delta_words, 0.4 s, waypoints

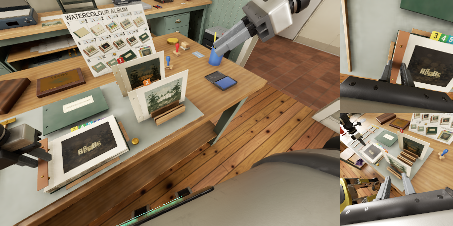R 130 141 328, -70 71 10, 14 -1 99, 30. L -375 360 109, 0 100 0, 84 0 54, 23. Base. Head -20 52. Camera 430, 0 79 62, 100 0 0

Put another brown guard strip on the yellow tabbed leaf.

L down 10 tipaway 0 close 23 B500500500
